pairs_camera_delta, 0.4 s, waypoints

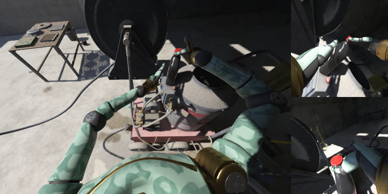R 176 -243 518, -57 -25 79, 76 -54 38, 32, tips 11 17 104, 16 61 105, 2 62 105. L 138 -117 514, 99 -6 12, 12 76 -63, 25, tips 47 -87 62, 22 -121 81, 4 -129 85. Head -14 54. Camera 1341, 0 -58 -82

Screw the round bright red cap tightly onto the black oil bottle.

R: position x=+0 y=+2 z=+3 rotation rx=-0.3 ry=+0.1 rz=+0.1 grip=+7 thumb thumb_x=-1 thumb_y=-4 thumb_z=+0 index index_x=+0 index_y=+4 index_z=+0 middle middle_x=-1 middle_y=+4 middle_z=+0 | L: position x=+0 y=+0 z=+0 rotation rx=-0.1 ry=+0.0 rz=+0.0 grip=+1 thumb thumb_x=+1 thumb_y=+0 thumb_z=+0 index index_x=+0 index_y=-1 index_z=+0 middle middle_x=+0 middle_y=+0 middle_z=-1
